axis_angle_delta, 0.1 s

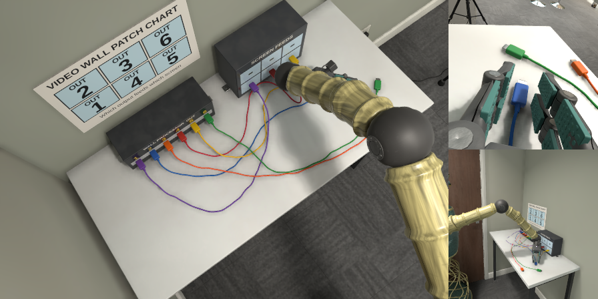R 795 -527 35, -44 -75 -49, -86 51 0, 34. Base. Camera 478 51 1185, 31 -11 -94, -54 -84 -8

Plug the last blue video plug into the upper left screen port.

position: -0.1 -0.1 -0.7; rotation: 0.15 -0.87 0.47 0.1
